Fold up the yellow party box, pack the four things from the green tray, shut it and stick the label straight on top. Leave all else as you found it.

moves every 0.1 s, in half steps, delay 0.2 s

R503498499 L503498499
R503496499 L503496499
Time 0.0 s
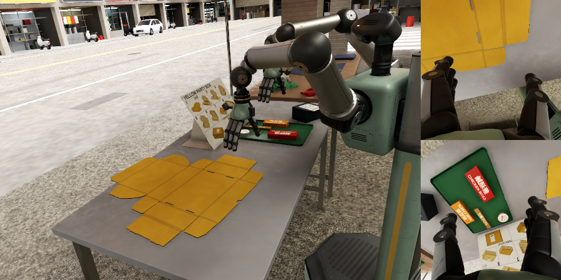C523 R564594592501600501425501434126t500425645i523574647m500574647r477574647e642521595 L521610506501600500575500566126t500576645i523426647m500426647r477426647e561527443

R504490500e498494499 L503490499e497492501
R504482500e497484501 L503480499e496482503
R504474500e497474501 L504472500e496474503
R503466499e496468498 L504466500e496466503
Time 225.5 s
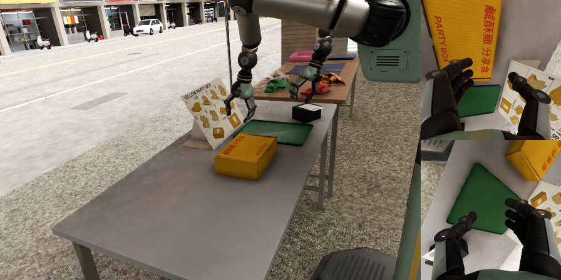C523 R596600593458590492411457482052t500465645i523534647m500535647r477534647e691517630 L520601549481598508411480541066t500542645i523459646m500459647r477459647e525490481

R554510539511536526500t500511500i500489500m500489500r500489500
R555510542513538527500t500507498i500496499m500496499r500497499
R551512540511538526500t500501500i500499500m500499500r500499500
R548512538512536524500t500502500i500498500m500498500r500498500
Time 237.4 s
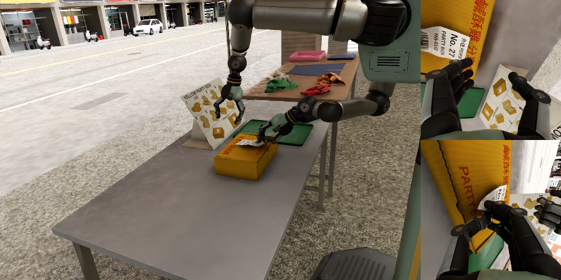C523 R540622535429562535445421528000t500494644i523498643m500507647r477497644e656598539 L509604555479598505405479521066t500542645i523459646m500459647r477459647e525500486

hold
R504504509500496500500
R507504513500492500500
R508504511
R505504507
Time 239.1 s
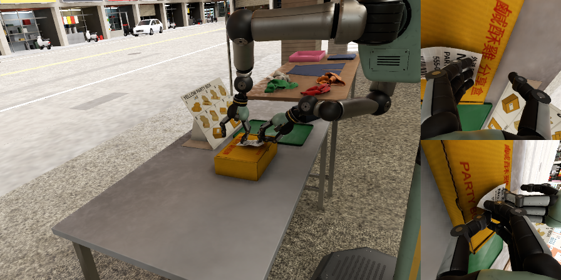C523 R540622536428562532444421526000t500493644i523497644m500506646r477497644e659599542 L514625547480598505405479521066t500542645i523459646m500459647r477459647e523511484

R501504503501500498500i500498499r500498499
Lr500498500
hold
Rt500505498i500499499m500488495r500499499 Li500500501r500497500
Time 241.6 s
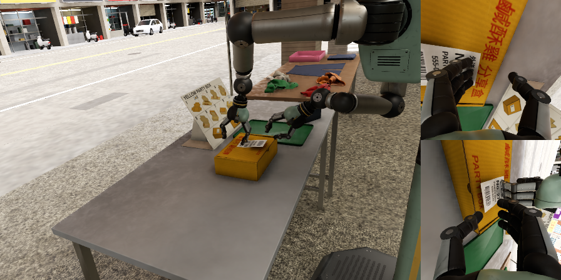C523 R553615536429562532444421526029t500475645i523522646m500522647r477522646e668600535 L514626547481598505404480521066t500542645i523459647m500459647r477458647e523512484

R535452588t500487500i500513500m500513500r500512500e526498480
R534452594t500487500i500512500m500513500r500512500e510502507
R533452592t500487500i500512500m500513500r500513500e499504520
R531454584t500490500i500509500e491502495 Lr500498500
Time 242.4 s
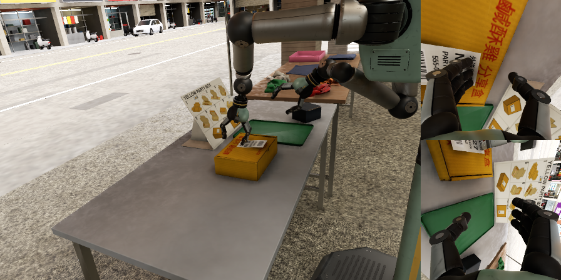C523 R568595569428562533444421525077t500452645i523547647m500547647r477547647e676599528 L514626547481598505404480521066t500542645i523459647m500459646r477459646e523512484

hold
hold
hold
R502500501
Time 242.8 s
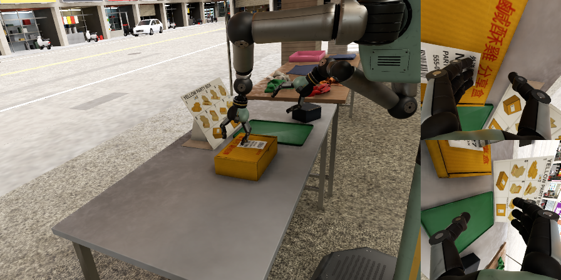C523 R568595570428562533444421525078t500451645i523547647m500547647r477547646e675599528 L514626547481598505404480521066t500542645i523459647m500459647r477459646e523513484

R501502503
hold
hold
hold
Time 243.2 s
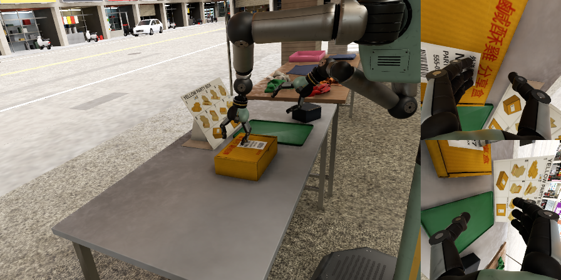C523 R568596570429562533444421525078t500451645i523547647m500547647r477547646e676599528 L514626547481598505404480521066t500542645i523459647m500459647r477459646e523513484

L513486493
L527470487
L542476484r500501500
L551496479
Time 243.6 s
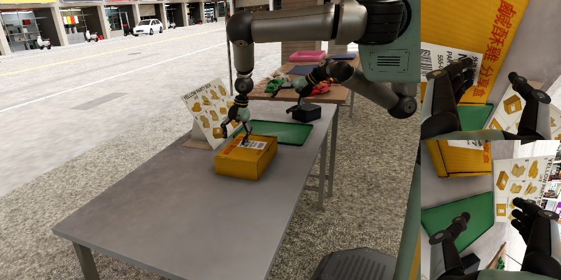C523 R568596570429562533444421525078t500451645i523547647m500547647r477547646e676599528 L515624546480598505404480521065t500542645i523459647m500459647r477458647e523512483

L536520483
L513530493
L500520500
L503504499m500499500
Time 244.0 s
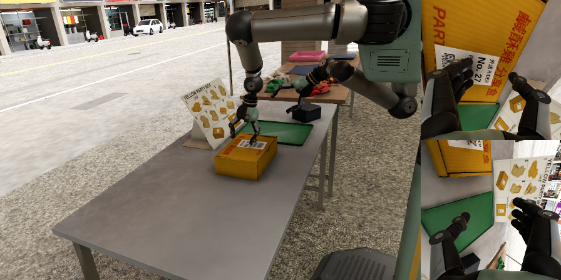C523 R568595570428562533444421525078t500451645i523547647m500547647r477547646e676599528 L523625543479598505405479521065t500542645i523459647m500459647r477459647e522511481

L512486495m500499500e501486498
L526468489e500472496
L541476483
L547500479500500500500
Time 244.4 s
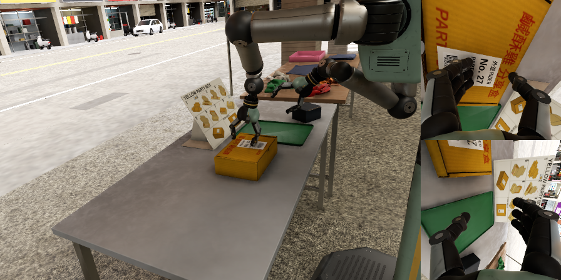C523 R568596570429562533443421525078t500451645i523547647m500547647r477547646e676599528 L524624542480598505405479521065t500542645i523459647m500459647r477459647e522512481

L533520484
L513528493
L503520499
L499502502
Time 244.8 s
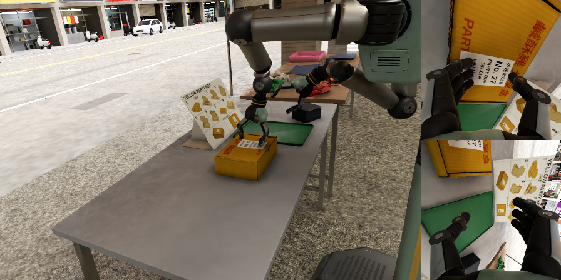C523 R568596570429562533444421525078t500451645i523547647m500547647r477547646e675600528 L532625538480598505405479521066t500542645i523459647m500459647r477459647e522511481

L499476502
L494448499
L479428489
L461420475
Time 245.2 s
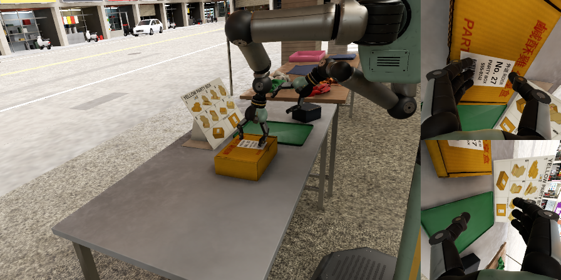C523 R568596570429562533444421525078t500451645i523547647m500547647r477547646e675600528 L531623539480598505405479521066t500542645i523459647m500459647r477459647e522511481

L445418467e492444442
L438418463
L441426467
L451436472
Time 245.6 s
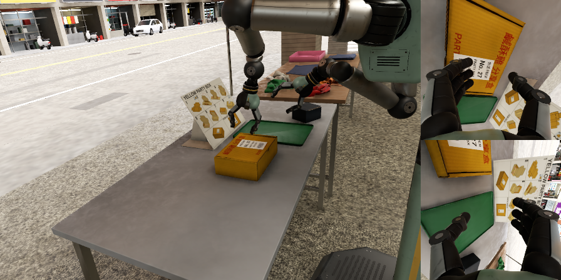C523 R568596570429562533444421525078t500451645i523547647m500547647r477547646e676599528 L521606533479598505405479522066t500542645i523459647m500459647r477459647e520500471

L470460484
hold
L502498501
hold
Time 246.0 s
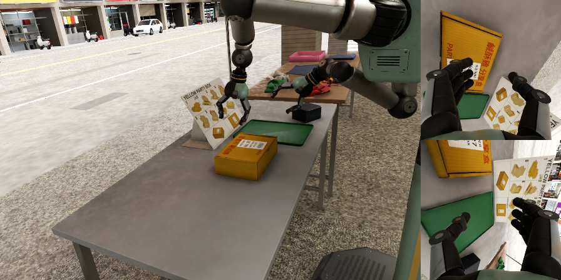C523 R568596570429562533444421525078t500451645i523547647m500547647r477547646e676599528 L512595528480598505405479522066t500542645i523459647m500459647r477459647e519493460

hold
hold
hold
hold
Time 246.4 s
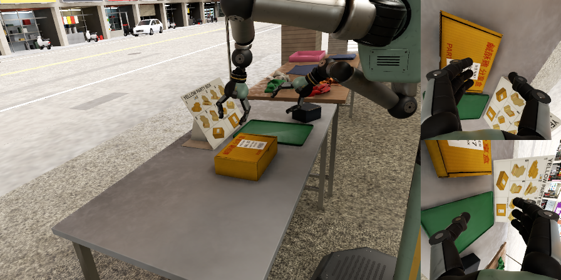C523 R568596570429562533444421525078t500451645i523547647m500547647r477547646e676599528 L512595529480598505405479522066t500542645i523459647m500459647r477459647e519493460

hold
hold
hold
hold
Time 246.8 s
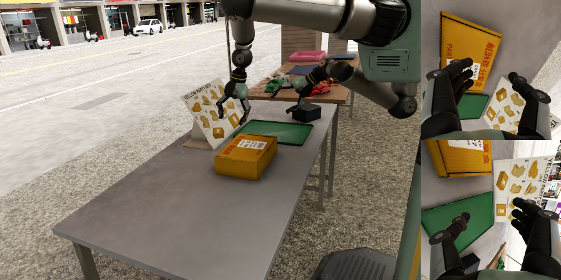C523 R568596570429562533444421525078t500451645i523547647m500547647r477547646e676599528 L512595529479598505405479522066t500542645i523459647m500459647r477459647e519493460

hold
hold
hold
hold
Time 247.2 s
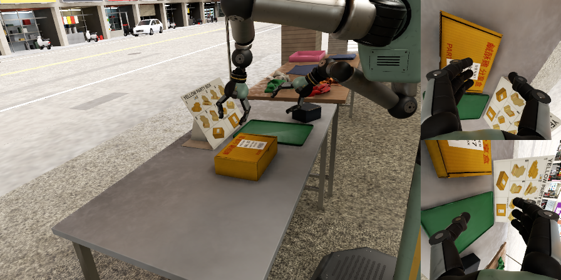C523 R568596570429562533444421525078t500451645i523547647m500547647r477547646e676599528 L512595529479598505405479522066t500542645i523459647m500459647r477459647e519493460

done
